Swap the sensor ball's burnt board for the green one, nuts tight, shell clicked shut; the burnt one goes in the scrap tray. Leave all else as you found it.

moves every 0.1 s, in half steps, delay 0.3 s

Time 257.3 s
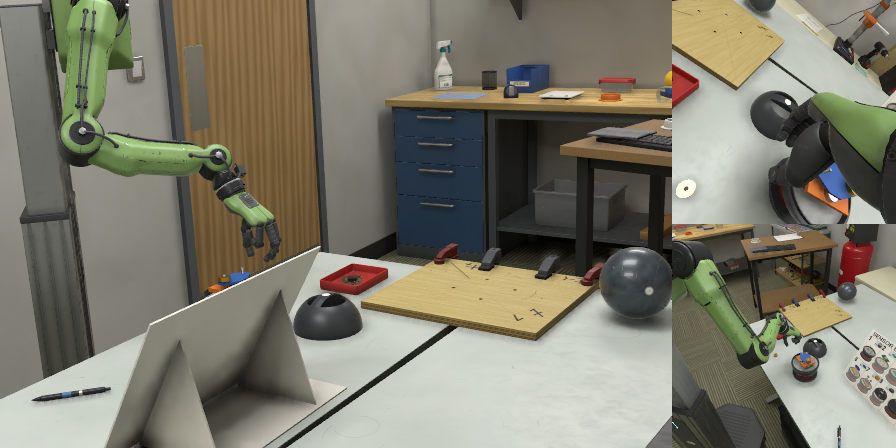C515 R452648727497600505584506446036t515521625i524572625m507572625r490540566e364578718

R494562560499464496500
R495560559496466495500
R495558557494466496500
R495550551494470496500
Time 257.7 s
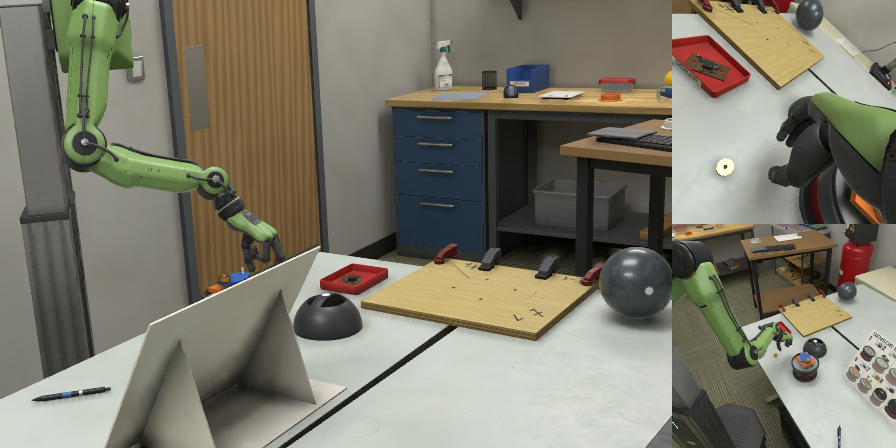C515 R452660740497600505595504470036t515521625i524572625m507572625r490540566e362584728

R496538542494476496500
R496522525
R499508509499496498500
hold
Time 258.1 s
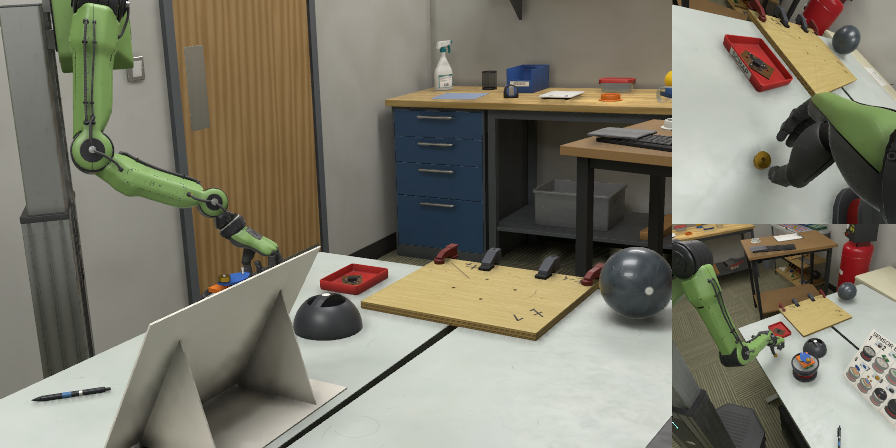C515 R451672751500600500600500493036t515521625i524572625m507572625r490540566e363588739

hold
R497514499
R497526497501502502500
R499528498
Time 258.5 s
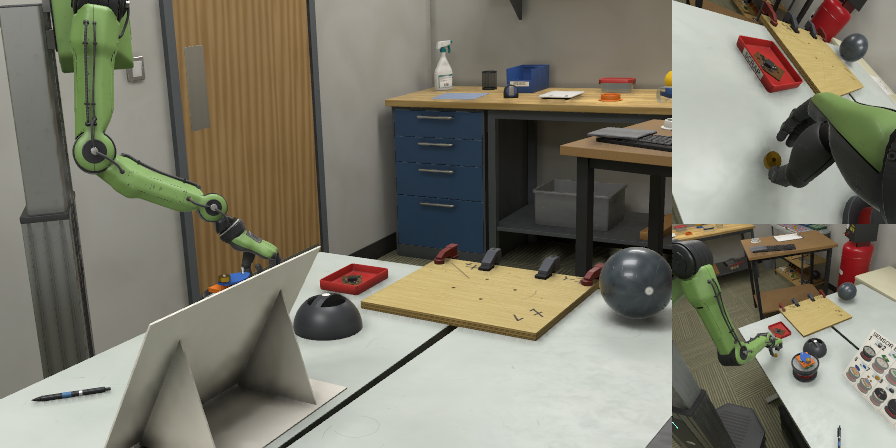C515 R451674752501600499600499497036t515521625i524572625m507572625r490540566e363589742

R500522500
R500514500
hold
hold
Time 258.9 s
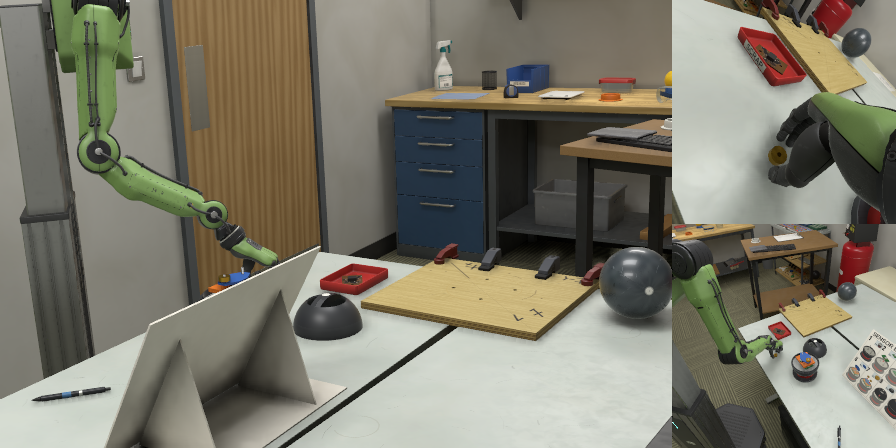C515 R450679752500600500600500496036t515521625i524572625m507572625r490540566e366589744

Rt500505500i500497500m500496500
Rt500506500i500489500m500489500
Rt500506500
Rt500506500i500495500m500495500
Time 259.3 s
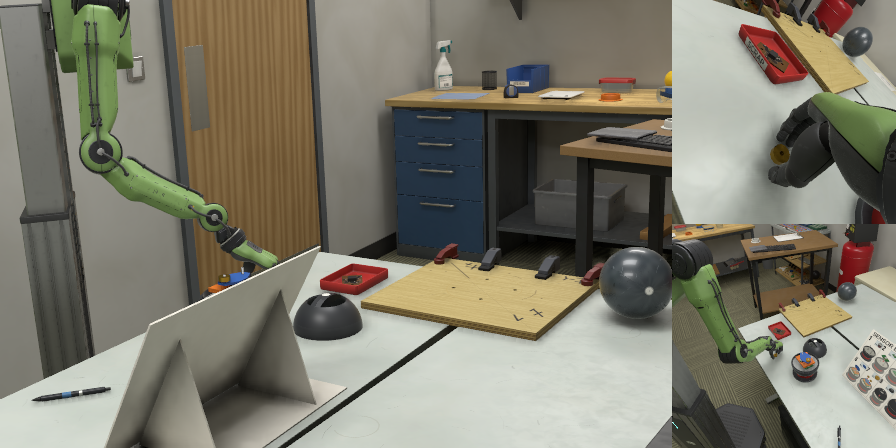C515 R450680752500600500600500496036t515521625i524572625m507572625r490540566e367589744

Rt500506500i500498500m500498500
Rt500506499
Rt501504499
Rt501508498i499496499m499496499r500500498
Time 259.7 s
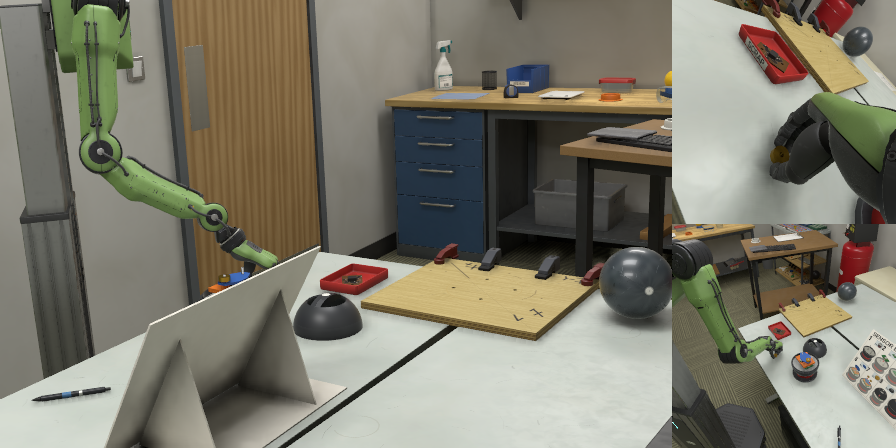C515 R450680752500600500600500496021t515526625i524563625m507563625r490540566e367589744

Rt501512497i499494498m499494498r500500497
Rt501511497
Rt501512497i499493498m500494498r500500497
Rr500500497
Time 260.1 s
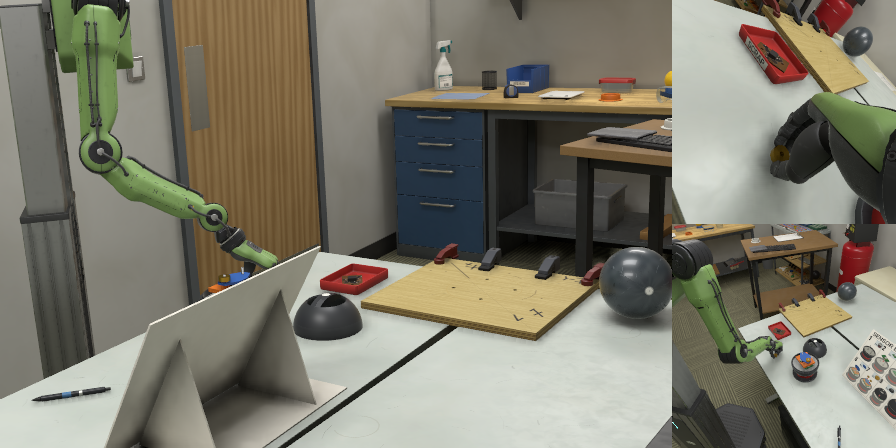C515 R450680752500600500600500496019t515528625i524562625m506562625r490540565e366589744

hold
Rr500501497
hold
R500500500
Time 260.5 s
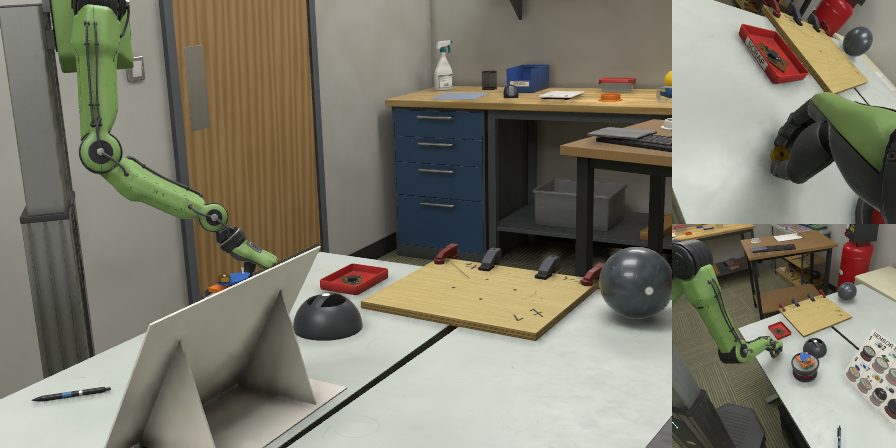C515 R450680752500600500600500496017t515529624i524562625m506561625r490540561e367589744

R500496500r500501498
R501486496500502500500t500510497i499494498m500496498r500501498
R504464482502508499500t500509498i499495499
R507444466502514499500r500501499
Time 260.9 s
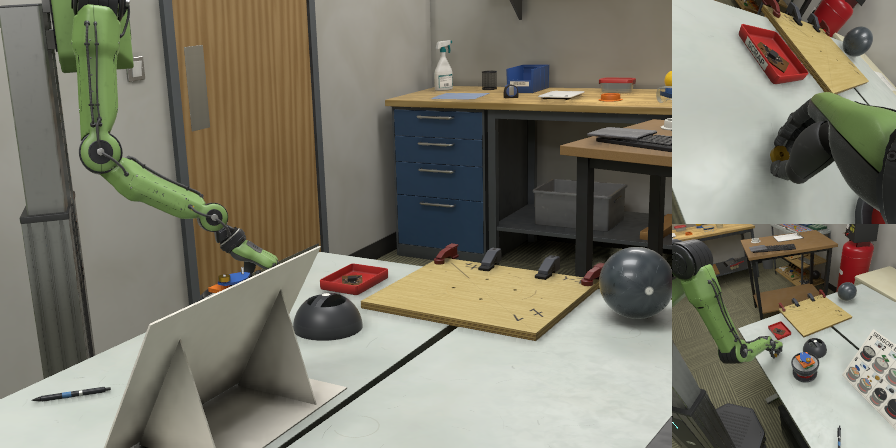C515 R450680752499600500600501496017t515529625i524562625m506561625r490541558e366589744

R509432448503520501500
R510430437501526502500
R512430432501528502500
R512430432500528500500t501510497
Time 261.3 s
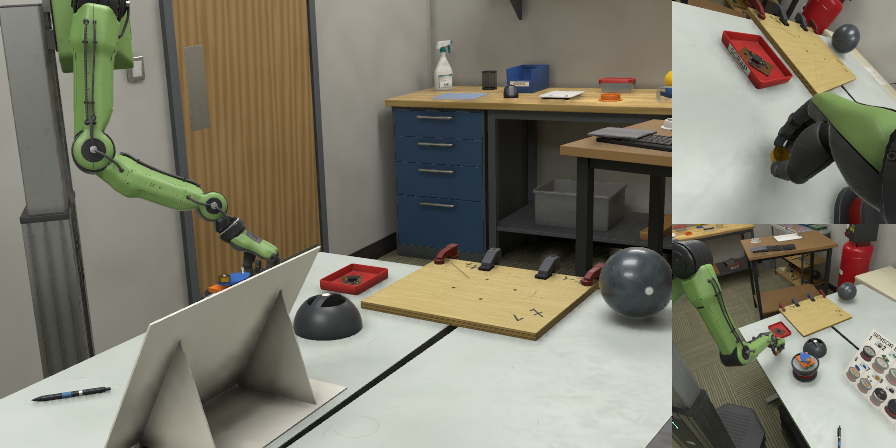C515 R451669745499600501599501486018t514528625i523562626m506561625r490543556e363587736

R509428431497528499500t501509498
R507430430497528499500t501510497
R497438427497530499500t501511497i499494498m500495498
R487450426497532499500t501512497
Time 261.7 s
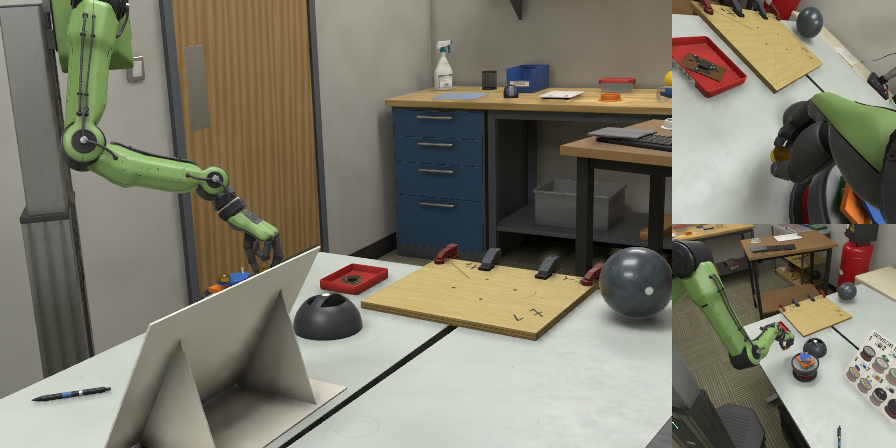C515 R453656733499600502595501468018t514528624i523562626m506561625r490543556e362582726

R474466426497532499500t500508498i500495498m500496498
R465478430497530499500t500510498
R462490439500526500500t500508498m500496499
R466498453500522500500t501509498
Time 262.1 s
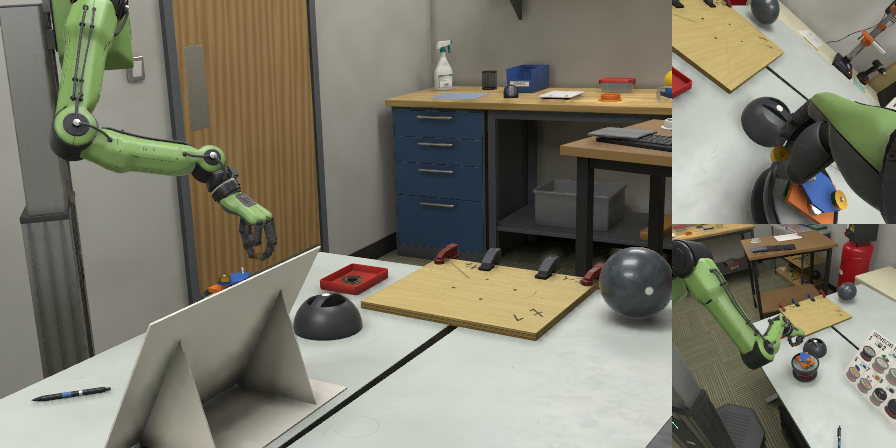C515 R451643715501600500584499445018t515528624i524561625m506561625r490543556e362571708

R480502473i499496499
R493500492
hold
hold
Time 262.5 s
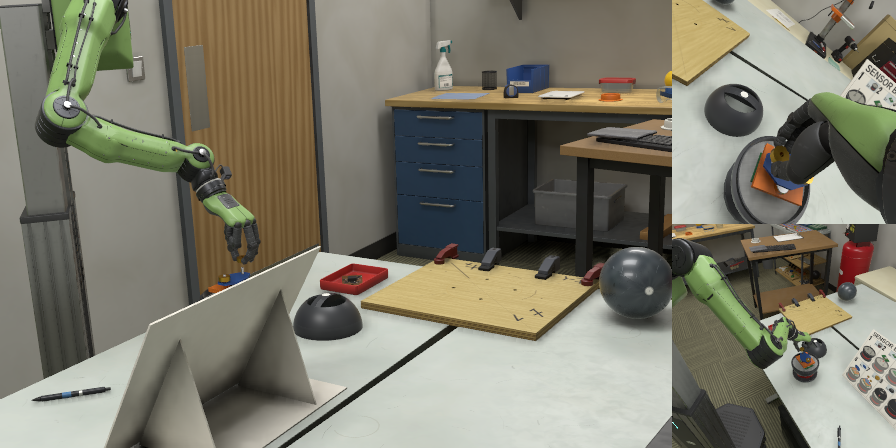C515 R444642706501600500575499433018t514528624i524561625m507561625r490543556e360564702

hold
R501500502500502500500
R500504500
R501510497
R503516497501500502500
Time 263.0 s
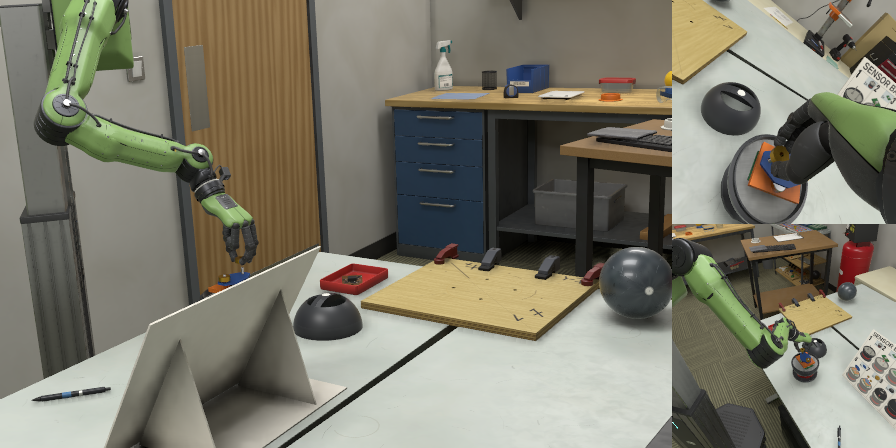C515 R444642705501600499575499433018t514528624i524562625m507561625r490543556e360563701

R502518499
R500514500
hold
hold
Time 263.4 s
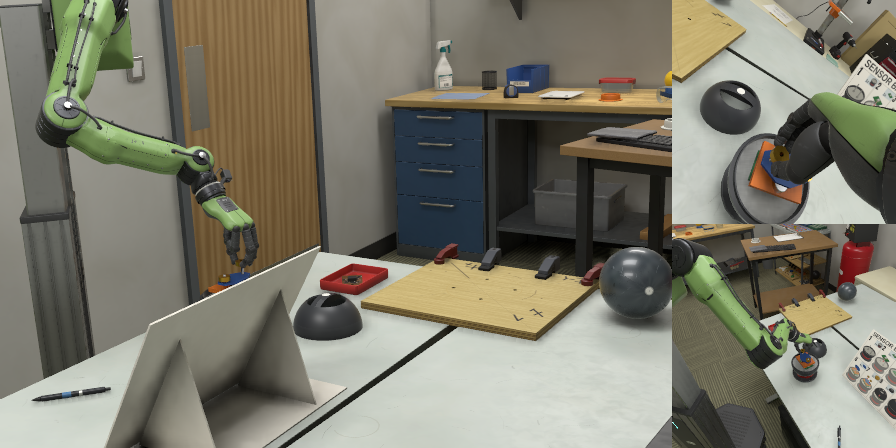C515 R444644705500600500574499433018t514528624i524562625m507561625r490543556e360565703

hold
R500504500
R500508500502504499500t502510498i499494499m499495498
R497508499504530501500i499494498
R497504499507558502500
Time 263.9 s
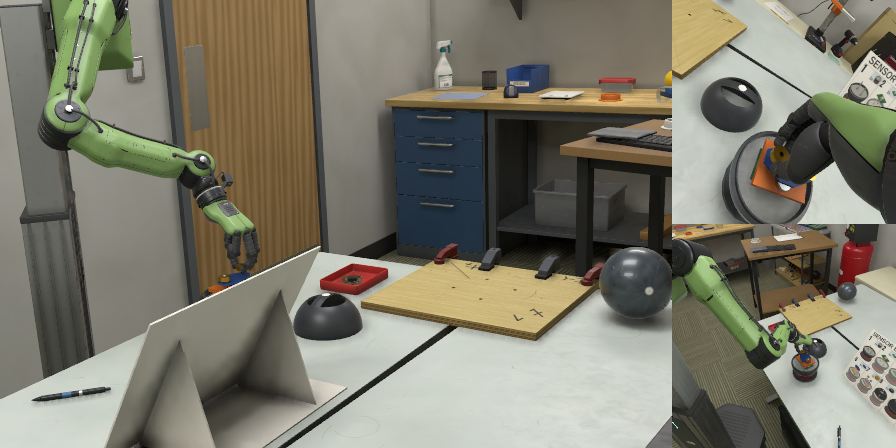C515 R444646705500600500574500433018t514528624i524562625m507561625r490543556e360566704

R499502498506578504500t501511497m500496498
R500502500504590505500t501512497m500495498
R500502500501596508500t501514496i499493498
R500502500497598510500t502515496m500494497
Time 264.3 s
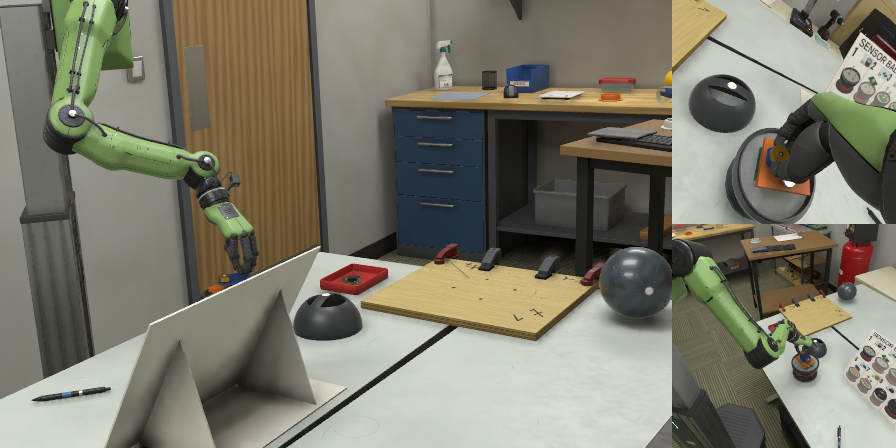C515 R444647705500600503558503419017t515528625i524561625m506560625r490543556e362570707

R500500500493598505500i498493498
R498500501489596498500
R498500501484586491500
R499500503483572489500t502511497i499494498m500495498
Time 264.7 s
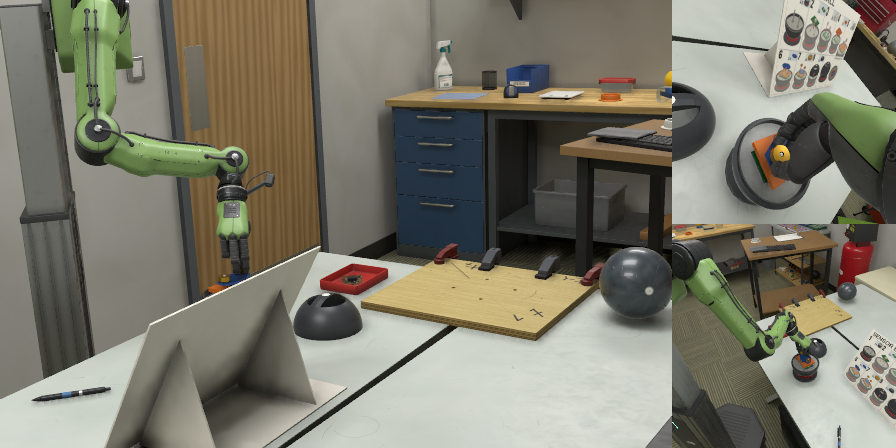C515 R444647705498600505493505400017t514529624i524561625m506560625r490543556e375578718

R498500501487546492500t501504499i500498499m500498499
R499502498495516498500t500499500i500501500m500501500
R501500496508474506500t500498500i500502500m500502500
R501500496517438511500t500497500i500503500m500503500
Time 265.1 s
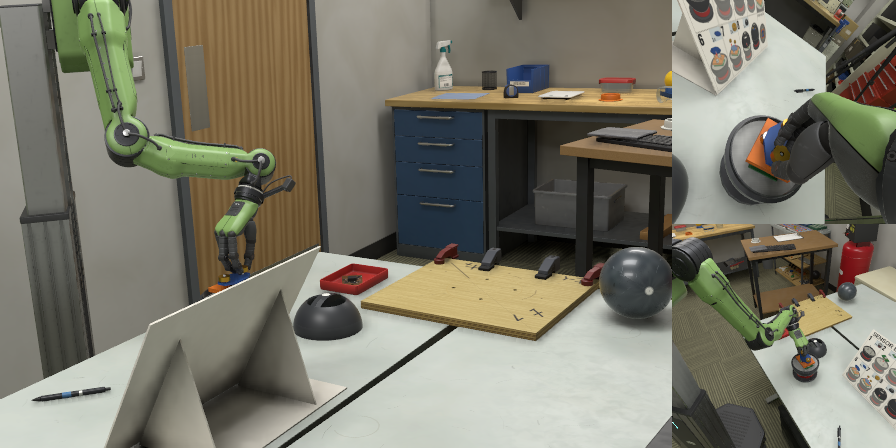C515 R444647705504600494436498423017t514529624i523561625m506561625r490543556e387581726

R500500494519414510500t500496500i500504500m500504500
R501500496515402507500t501496500i500505500m500507500r500498504
R501500497510396499500t501498500i500504500r500499505
R501500502506390492500t501500500i500503500r500499505
